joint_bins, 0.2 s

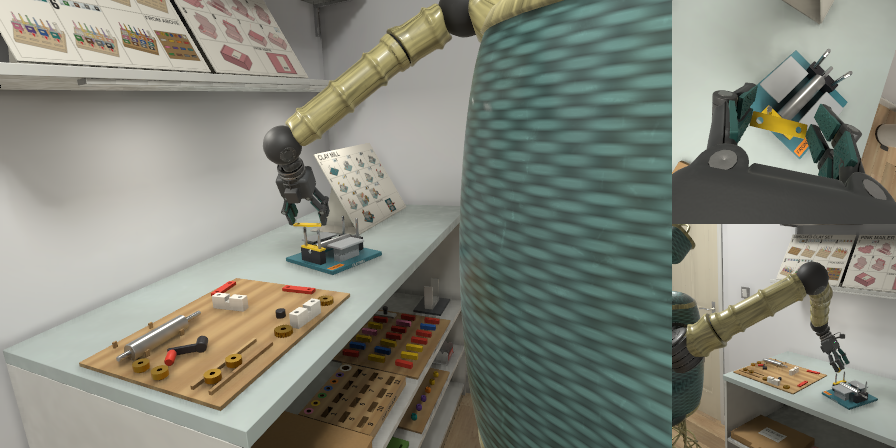R joints 124 20 41 99 -91 -71 125, 835 -175 141, 32 -46 -83, -82 -57 -1, 75. Torso joints 621. Base. Camera -102 480 395, 76 -60 -24, -63 -77 -7

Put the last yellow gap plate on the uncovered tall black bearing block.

130 136 122 122 136 120 135 149 129 128 128 128
